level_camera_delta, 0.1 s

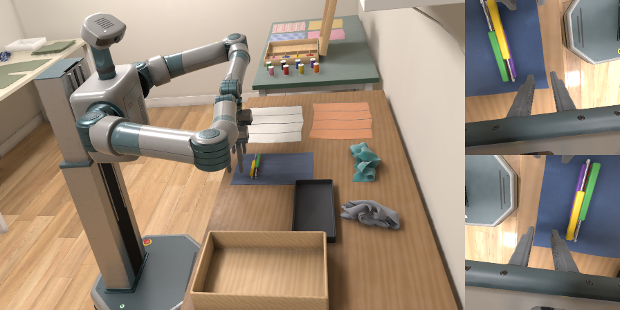R -101 854 1375, 1 100 0, 99 -1 -16, 34. L -84 852 1510, 0 100 0, -99 0 16, 32. Base. Camera 895, -7 50 86, 99 13 0

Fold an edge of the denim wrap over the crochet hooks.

R496510499500500500500 L499514491500500500500 B500500500
